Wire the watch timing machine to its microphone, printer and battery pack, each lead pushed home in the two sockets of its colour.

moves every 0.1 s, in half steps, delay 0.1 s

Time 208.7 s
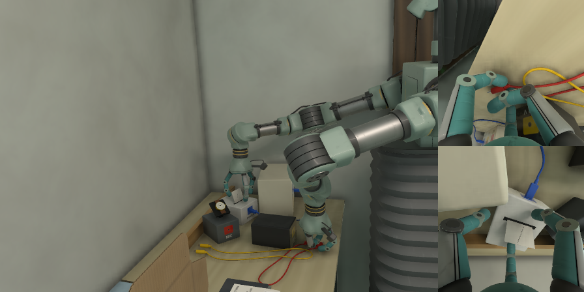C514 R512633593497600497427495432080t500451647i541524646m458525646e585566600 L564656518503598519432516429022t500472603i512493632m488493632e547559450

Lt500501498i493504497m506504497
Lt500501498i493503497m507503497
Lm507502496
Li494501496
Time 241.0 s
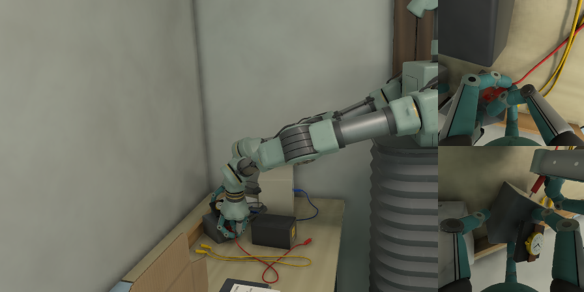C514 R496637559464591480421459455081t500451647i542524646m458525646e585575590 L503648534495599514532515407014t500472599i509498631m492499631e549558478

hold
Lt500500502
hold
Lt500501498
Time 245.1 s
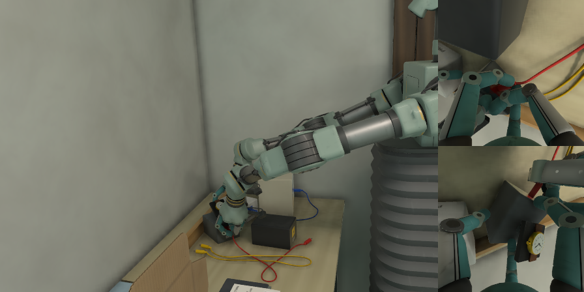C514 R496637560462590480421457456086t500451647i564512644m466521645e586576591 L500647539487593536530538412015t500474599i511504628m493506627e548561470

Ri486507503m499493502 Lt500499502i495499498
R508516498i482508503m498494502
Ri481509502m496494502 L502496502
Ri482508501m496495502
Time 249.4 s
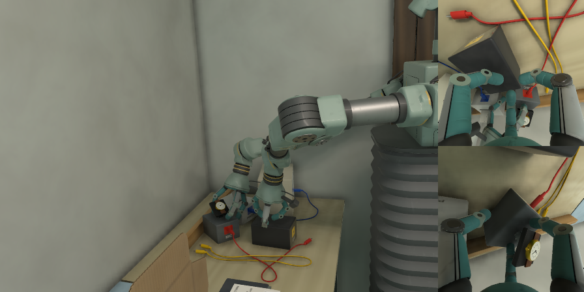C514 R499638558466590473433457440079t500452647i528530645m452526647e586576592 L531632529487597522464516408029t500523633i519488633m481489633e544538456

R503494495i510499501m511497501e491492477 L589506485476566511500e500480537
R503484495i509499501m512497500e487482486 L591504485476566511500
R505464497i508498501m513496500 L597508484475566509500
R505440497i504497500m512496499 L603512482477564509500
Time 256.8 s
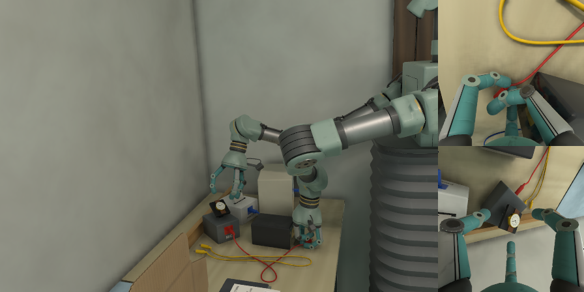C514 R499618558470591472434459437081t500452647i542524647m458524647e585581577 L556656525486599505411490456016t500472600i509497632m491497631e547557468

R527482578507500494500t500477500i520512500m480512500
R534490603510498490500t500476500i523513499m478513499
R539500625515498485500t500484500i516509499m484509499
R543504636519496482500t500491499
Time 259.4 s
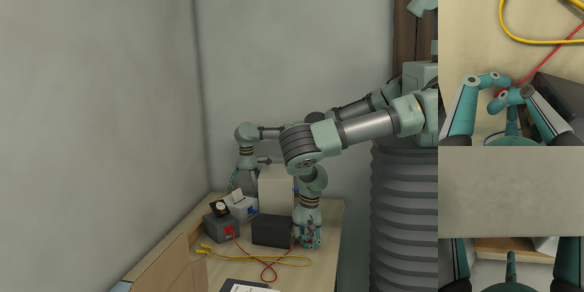C514 R521638622500600500432500427142t500419647i570540646m430540646e589573602 L556656525486599505411490456015t500472600i509497632m491497631e547557468

hold
hold
R509494496
R515494493
R520496490500500498500
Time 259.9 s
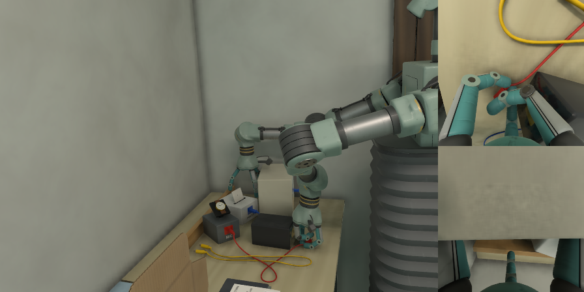C514 R521638622500600500432500427142t500419647i570540646m430540646e590574602 L556656525486599505411490456016t500472600i509497632m491497631e547557468

R523498485499500496500
R528500480498502492500
R531502475498502490500
R533504471498504488500
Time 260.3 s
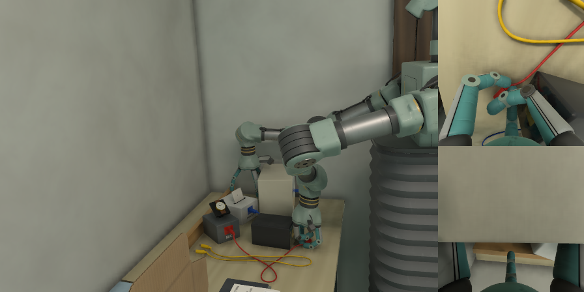C514 R523638621502600500433501426142t500421647i566541647m430540646e592578603 L556656526486599505411490456015t500472600i509497631m491497631e547557468

R534506468498504488500i506499499
R534506466498504488500i509500498
R532506467498504490500t500498499i512501496
R521502473i515502495
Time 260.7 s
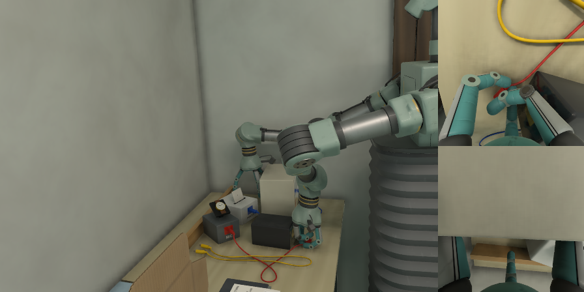C514 R526638618507600498433503426138t500420647i559540650m430540646e592579602 L556656526486599505411490456015t500472600i509497632m491497631e547556468

R510490481i517502494
R501458487t500498500i520503494
R498422490500504502500i521503493
R499388494501504504500i520502492
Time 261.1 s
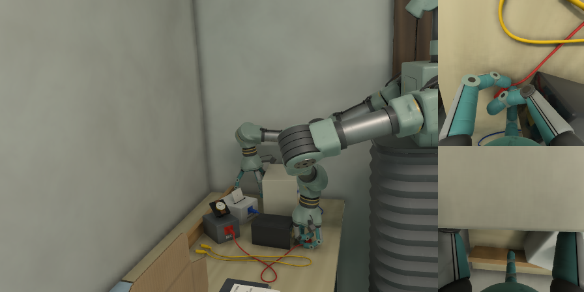C514 R527636616509600498433505426142t500420647i565540648m430540646e592579601 L556656525486599505411490456015t500472600i509497632m491497631e547556468

R501378496501502504500
R503406497t500501500
R506442499
R507474496500498500500i508498497
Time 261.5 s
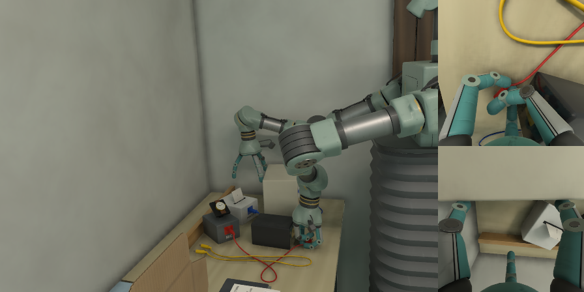C514 R526620616506600499431503428142t500419647i575543644m430540646e590576601 L556656525486599505411490456015t500472600i509497632m491497631e547557468

Ri506497498
Ri505497499
Ri504496500
Ri503495500
Rt500498499i502495500
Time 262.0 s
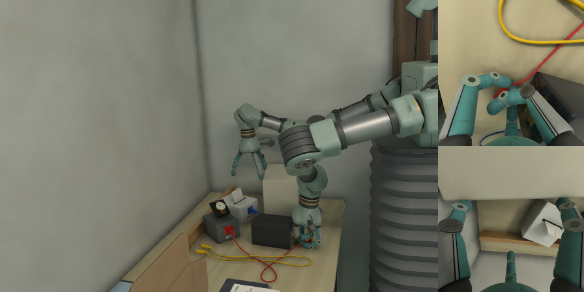C514 R526619616506600499431503427142t500421647i575543644m430540646e590576601 L556656525486599505411490456015t500472600i509497632m491497631e547557468

Ri501494501
R509484496t500507499i490493502m508495500 L508486498
R507466496500500500500t500511500i486492502m511493500 L514464497
R498444490502502502500t500510500i487492501m511494500 L523444495500494500500
R480428482504502507500t500508500i489495500m510494500 L534434495502484498500
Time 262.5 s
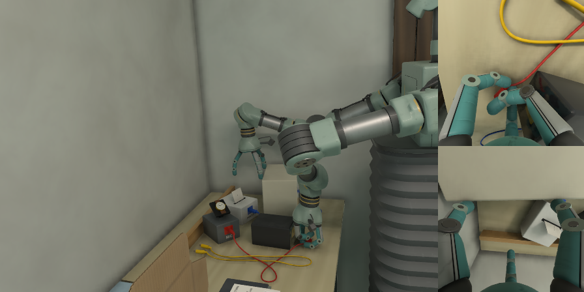C514 R526617616506600499432503427132t500427647i567537647m437536647e590575601 L557654525486599505411490456015t500472600i509497632m491497631e546555468

R457428470505500513500t500506500i489495500m511494500 L538442496503468495500
R436440458506500519500t500505500i489494500m511494500 L532456497505450493500
R422452443507500525500t500505500i489494500m511494500 L524470499506436491500
R423460426509500531500t500506500i490494500m511494500 L518478500506426491500
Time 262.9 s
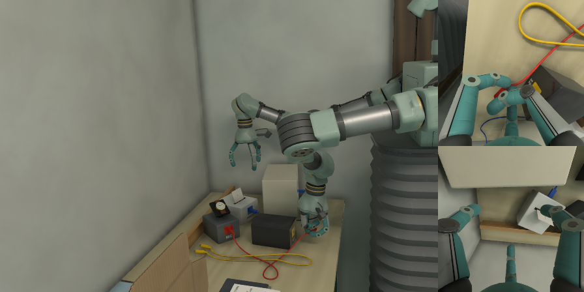C514 R521608614502600500431501428109t500435647i555532647m448530647e586569598 L561646525487599505415491447015t500472600i509497632m491497631e545549468

R434464412510500537500t500508500i489494500m511494499 L516480501504424489500
R450462398510500539500t500509500i490494498m510494495 L515480503504422491500
R467464391510500539500t500509500i490494494m510494491 L513482505504422491500
R481464383510500539500t500509500i490494490m511493488 L512484508502422491500
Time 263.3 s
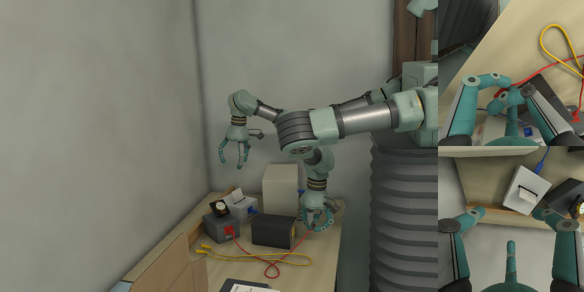C514 R507601601482598506431492428081t500444647i541524646m462522645e584569593 L565642525491600503446498416015t500472600i509497632m491497631e545547468

R500464384510500537500t500508499i489493488m510494490 L510484508502424491500
R515466386507498535500t500512494i490494492m509495495 L510484510502424491500
R529470396507498531500t500512490i490494495m508495498 L510482510502422491500
R540474408505500525500t500512488i492496498m505497499 L511482512501422494500
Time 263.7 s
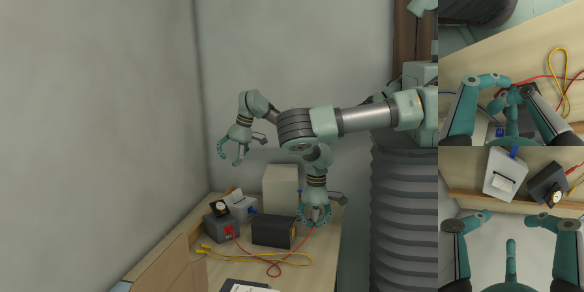C514 R505596582462592511434482427054t500456645i527516634m475515633e586579584 L566640526495600502486501401015t500472600i509497632m491497631e545546470

R545478421504500520500t500512491i495497499m504498499 L509482514499422494500
R543482434503500516500t500509495m502499500 L510480518499422494500
R535486452t500507498 L508482517499436494500
R522490471501500506500t500505499 L506486511499458496500
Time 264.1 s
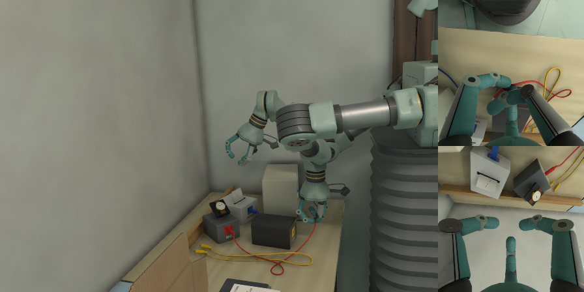C514 R510592569451586513437476426034t500471633i520512632m480511632e590588576 L568637529498600500529501404015t500472600i509497632m491497631e545543472

Rt500498501i495497497m505497497
Rt500503500i499500500m500501500
Ri500500501m499501500
hold
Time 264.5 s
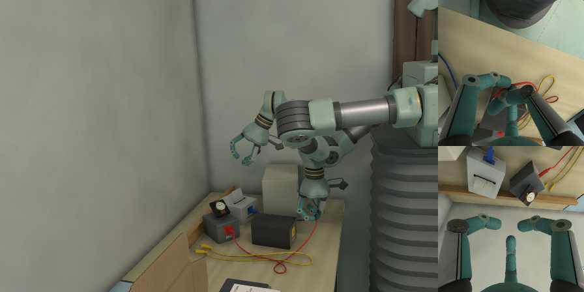C514 R513592565448585514438474426028t500474633i517510631m483510631e591591573 L568636530500600500546500411015t500472600i509497632m491497631e545542474

hold
hold
R502498502
R500498502
hold
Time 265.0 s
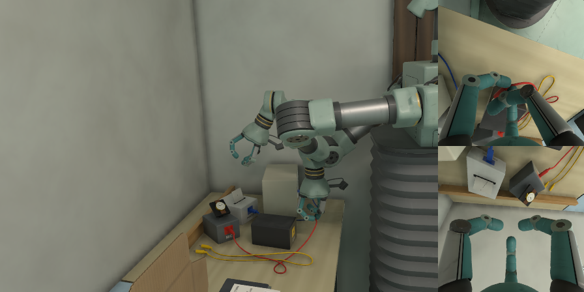C514 R513592565449585514438474426028t500477633i519511633m480512632e591591573 L568636530500600500546500411015t500472600i509497632m491497631e545542474

hold
hold
hold
B500501498
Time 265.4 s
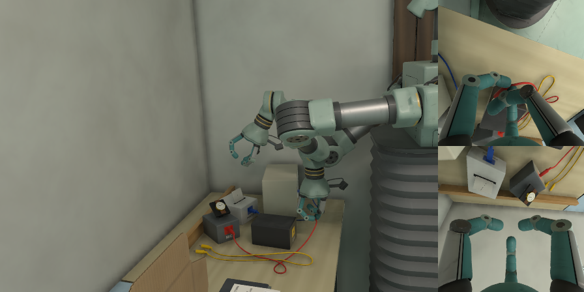C514 R512592566449585514438474426028t500477633i519511633m480512632e591590573 L568636530500600500546500411015t500472600i509497632m491497631e545542474

B499504489
B498509474
R504496499 B498514459
B498519446
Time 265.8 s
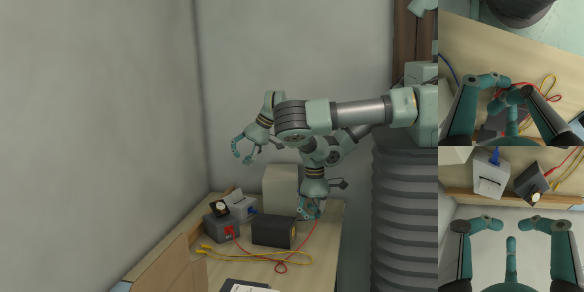C514 R515592571449585516435474429028t500477633i519511633m480512632e593590574 L569636532500600500542500409015t500472600i509497631m491497631e544542476

L502498498 B497523436
B497525428
B497527423
B497527421
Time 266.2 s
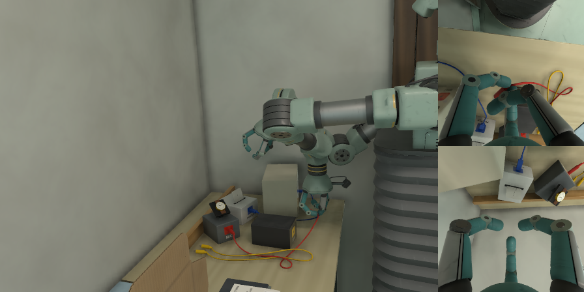C514 R527592587453585525423474442028t500477633i519511633m480512632e603590576 L573636539500600500525500403015t500472600i509497631m491497631e539542488

B497527423
B497525428
B497523435
B497519445
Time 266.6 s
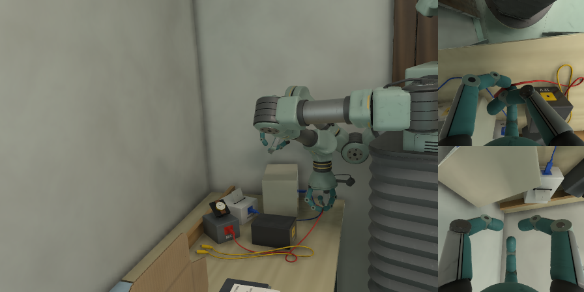C514 R544592602460585535412474460028t500477633i519511633m480512632e617590576 L579636546500600500503500400015t500472600i509497631m491497631e535542504

B498514458
B499509473
B499504487
hold
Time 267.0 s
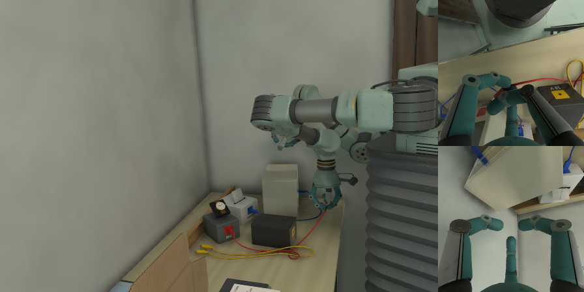C514 R554592609463585539408474469028t500477633i519511633m480512632e625590575 L583636549500600500493500400015t500472600i509497631m491497631e534542513

hold
hold
hold
hold
R481502508501482487500 L498494509509484502500
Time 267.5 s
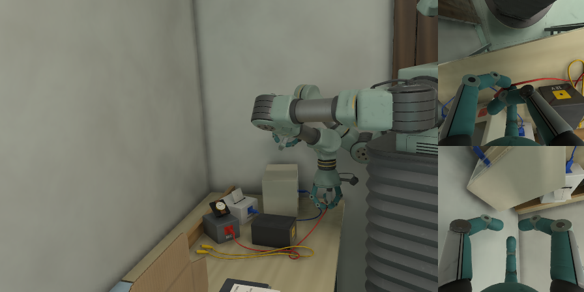C514 R555592609464585539408474470028t500477633i519511633m480512632e625590574 L583636550500600500492500400015t500472600i509497631m491497631e534542514

R461508520503464475500 L496490521515468503500
R449514529505446464500 L494486528524454505500
R448518525506438460500 L494486528525448503500
R455522511504432460500 L493486526529446502500
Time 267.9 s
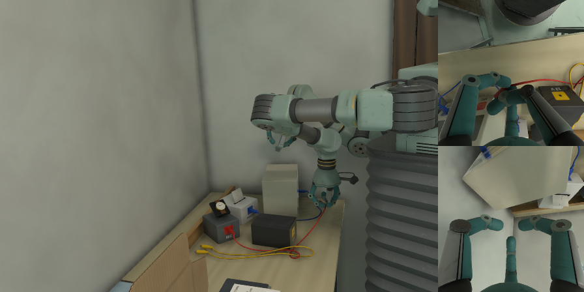C514 R550593611467588535412485456028t500477633i519511633m480512632e624584579 L582635552498600506505506400015t500472600i509497631m491497631e534542513

R462524496502430461500 L494488522529446500500
R475526479500428463500 L496488521530446498500
R485524466499428465500 L496490519530448496500
R498522460495428468500 L496490519531448493500
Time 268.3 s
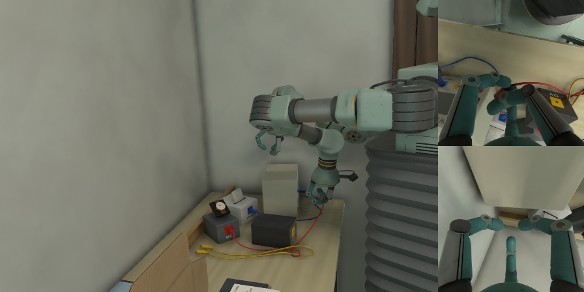C514 R543598612476594526433503426028t500477633i519511633m480512632e619573583 L581633557494598520534521408015t500472600i509497631m491497631e533542512

R505518456493426469500 L496490519531448493500
R513514454492426471500 L496490521533448491500
R519514453490424471500 L496490521532448489500
R524512450488424474500 L497490523534450487500
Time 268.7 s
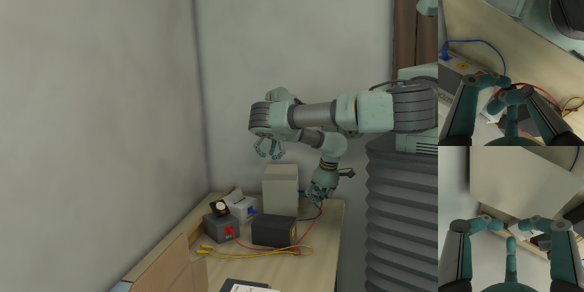C514 R543602606485598515469510405028t500477633i519511633m480512632e616569581 L580632561489593534559534427015t500472600i509497631m491497631e531547510

R528512447487426476500 L497490525534452485500
R533518444488430480500e502504500 L496494528532456485500e496564472
R535530445488438482500e512508510 L494502528528460486500e499576467
R530542457491456488500e517512513 L496514519518474490500e502576469
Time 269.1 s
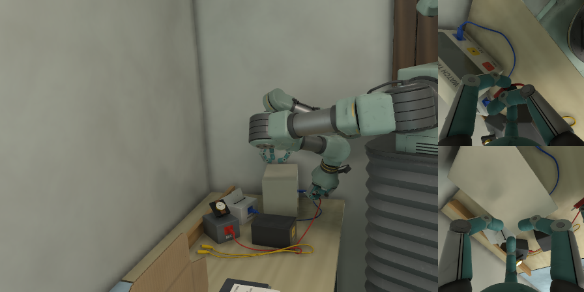C514 R546605597495600505511505401028t500477633i519511633m480512632e615568580 L579631565485587547579539452015t500472600i509497631m491497631e530555506

R521548473 L498522511511486496500e505564474
R511536485 Le505542483
R507520494498498500500
R505504497
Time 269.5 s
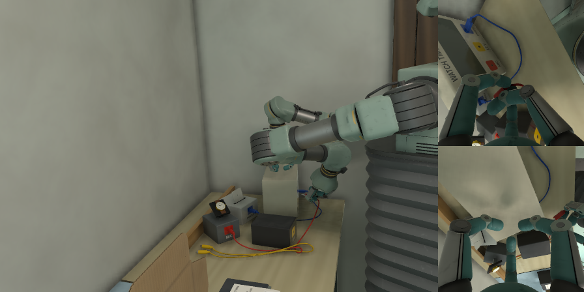C514 R550612592500600500530500405028t500477633i519511633m480512632e617571582 L578634568483584552585539465015t500472600i509497632m491497631e531565502

hold
L504498499
hold
hold
hold
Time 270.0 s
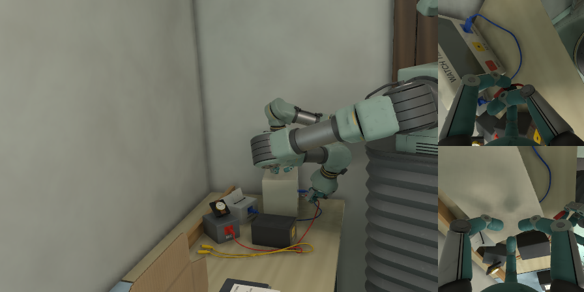C514 R550613592500600500530500405028t500477633i519511633m480512632e618572582 L578634568483583553585539465015t500472600i509497632m491497631e531566501

L504498499
R506496499
hold
hold
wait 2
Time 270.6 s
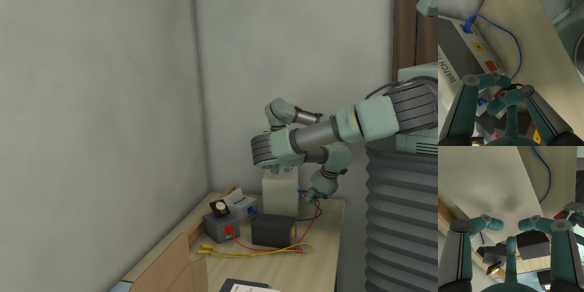C514 R550613592500600500530500405028t500477633i519511633m480512632e618572582 L578634568483583552585539465015t500472600i509497632m491497631e531567501

hold
hold
hold
hold
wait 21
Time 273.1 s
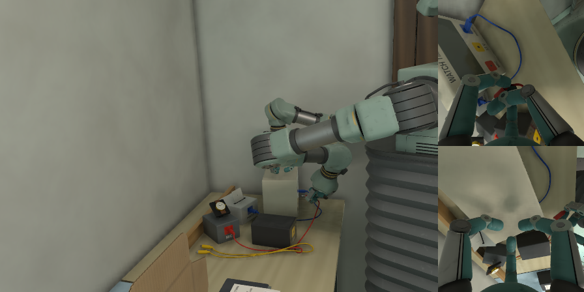C514 R550613592500600500530500405028t500477633i519511633m480512632e618572582 L578634568483583553585539465015t500472600i509497631m491497631e531567501

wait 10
R503500497 L507514521497502497500e510524500
R503504497 L511530545494504493500e522536508
R502508498 L516548566492506490500
R502508500 L516554576491508486500
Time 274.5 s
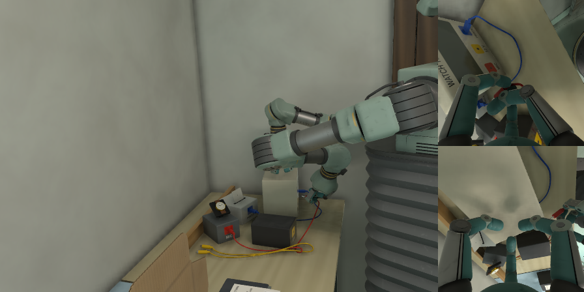C514 R550613592500600500530500405028t500477633i519511633m480512632e618572582 L579636571485584552585538464015t500472600i509497632m491497631e532569502

R502510500 L515552572493508487500
R504510499 L512548565494506489500
R503510497 L506538548496504493500
R503508495 L499528533
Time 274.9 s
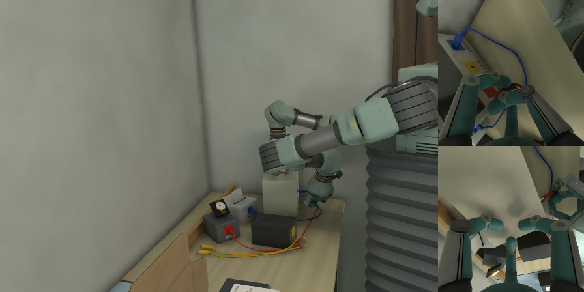C514 R550616592500600500530500405028t500477633i519511633m480512632e618573581 L581645582492587548586530459016t500472600i509497632m491497631e538573506

L495516515
L497506507
R503498497
hold
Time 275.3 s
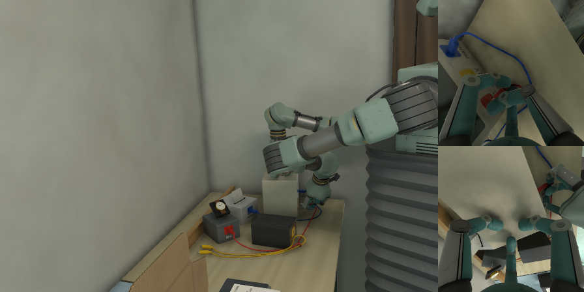C514 R550617592500600500530500405028t500477633i519511633m480512632e618574580 L580649587495588547586528458015t500472600i509497632m491497631e540575508

hold
L498496500500498498500
L495494503499496496500
R504498499 L491494504
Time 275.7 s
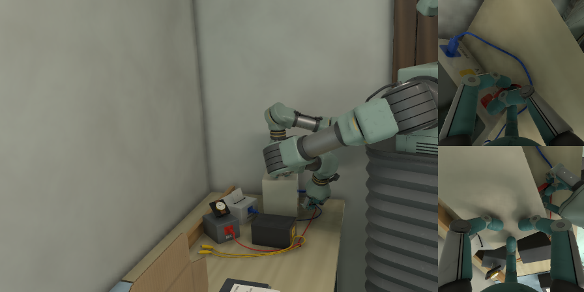C514 R550617592500600500530500405028t500477633i519511633m480512632e618574580 L580649587495588547587527458015t500472600i509497632m491497631e540575508

L491498504
L490500502
R503498497 L492502500
L494500499
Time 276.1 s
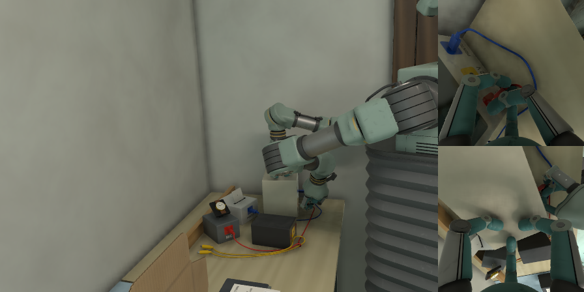C514 R550617592500600500530500405028t500477633i519511633m480512632e618574580 L578649588495588547588526459015t500472600i509497631m491498631e540575508

L494498499
R503498497 L494496499
L493494497
L493492497
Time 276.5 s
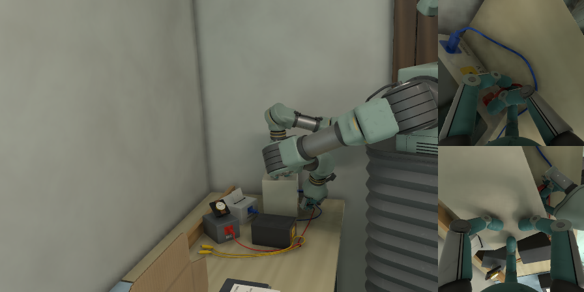C514 R550618592500600500530500405028t500477633i519511633m480512632e618574580 L578649588496588547588526459015t500472600i510498631m491499631e540575508

R503498497 L491490498
L491490498
L489490498
hold
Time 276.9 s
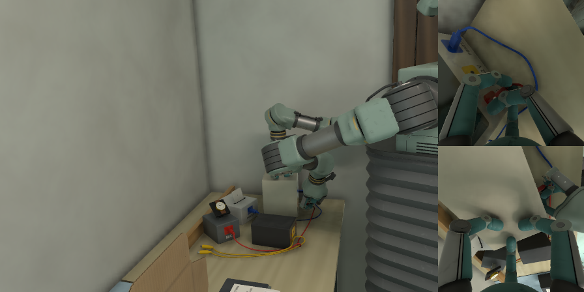C514 R550618592500600500530500405028t500477633i519511633m480512632e618574580 L578649587496588547588526459015t500472600i510499631m492500630e539574507

R502498498 L489494498
hold
R502498498 Lt500500501
L492496500
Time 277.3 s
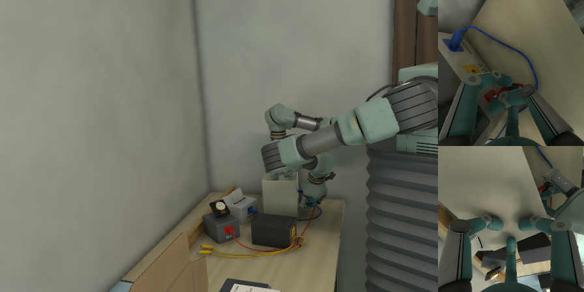C514 R550618592500600500530500405028t500477633i519511633m480512632e618574580 L577648587496588547588526459014t500472600i510500631m492501630e539574507

Lt500501498
Lt500501498
hold
Lt500500499
hold
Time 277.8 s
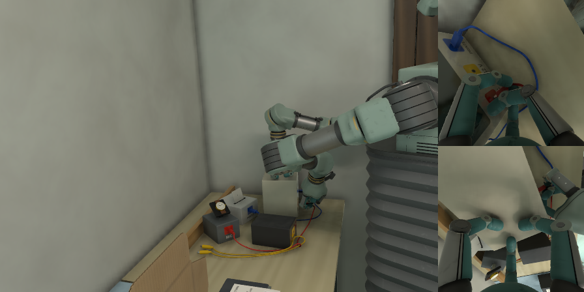C514 R550618592500600500530500405028t500477633i519511633m480512632e618574580 L577648587496588547588526459014t500473599i510500631m492501630e538574507

R502498498
hold
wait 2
L500498498
L507496496
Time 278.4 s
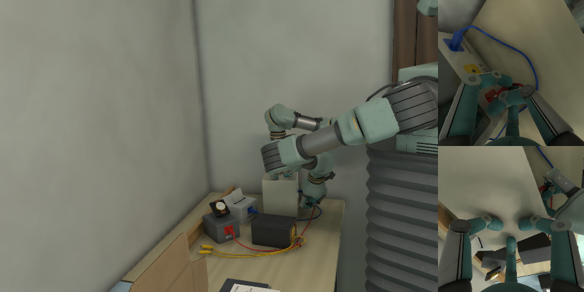C514 R550618592500600500530500405028t500477633i519511633m480512632e618574580 L577648587496588547588526459014t500473598i510500631m492501630e538574507

L511496494
L511492494
L509494494e499492504
hold
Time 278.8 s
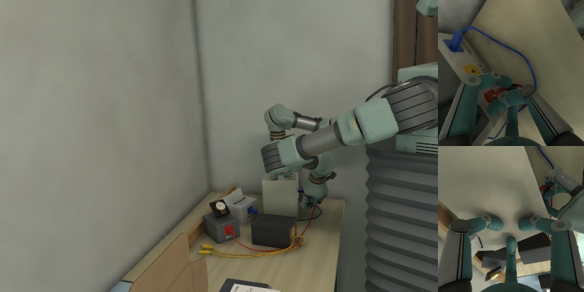C514 R549618592500600500530500405029t500477633i519511633m480512632e618574580 L578648587495588547588526459014t500472598i509497631m491499631e539574507

hold
hold
hold
L502496500500494502500
L502496500503488503500t500500502
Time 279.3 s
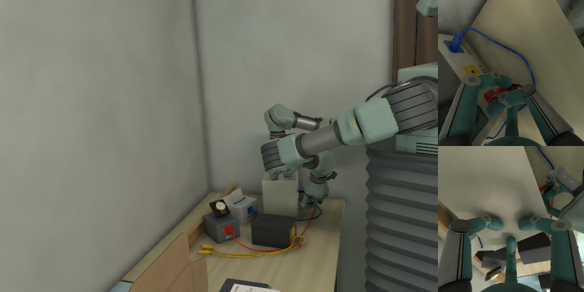C514 R549618592500600500530500405029t500477633i519511633m480512632e618574580 L579647586495588547588526459014t500472598i509497631m491498631e539573508

Lt500501500
L502498498t500501499
L500500498
L498500498
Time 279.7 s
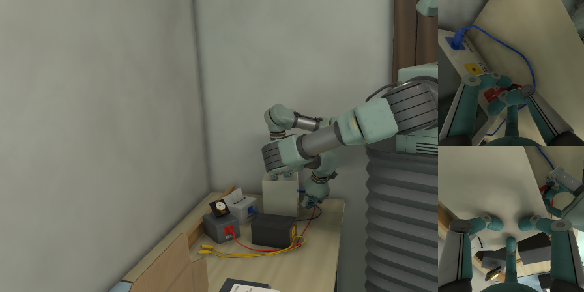C514 R549618592500600500530500405029t500477633i519511633m480512632e618574580 L578647587492588547589528464014t500473599i509497631m491498631e539574508

hold
L498500498
L498500500
L498500498
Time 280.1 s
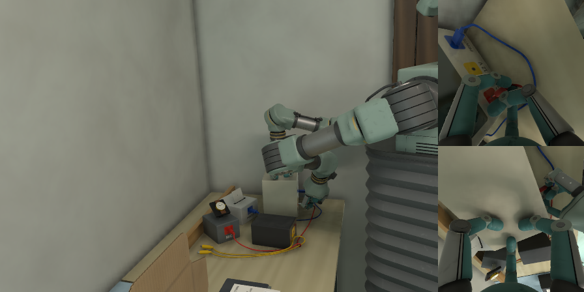C514 R549618592500600500530500405029t500477633i519511633m480512632e618574580 L578648587492588547589528464014t500473598i509497631m491498631e539574508

L498500500
L498498498
L496498501
L494496501
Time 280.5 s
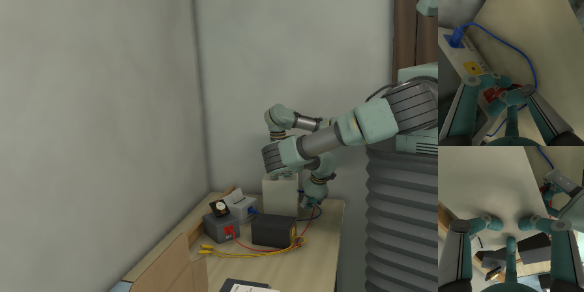C514 R549618592500600500530500405029t500477633i519511633m480512632e618574580 L577648587492588547589528464014t500474598i509497631m491498631e539574508

hold
hold
hold
R505508497 L490496502504496507500
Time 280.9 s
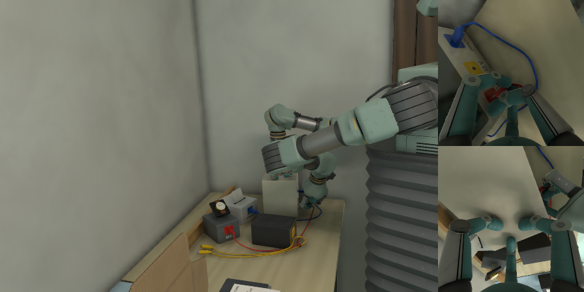C514 R550618592500600500530500405029t500477633i519511633m480512632e618574580 L577648587492588547589528464014t500473598i509498631m491499631e539574508

R509518496 L484496503507492515500
R517526494 L477496505510490520500
R523532493 L471496506513488524500t500499503
R525532493i501501501 L463498508513490522500t500499502
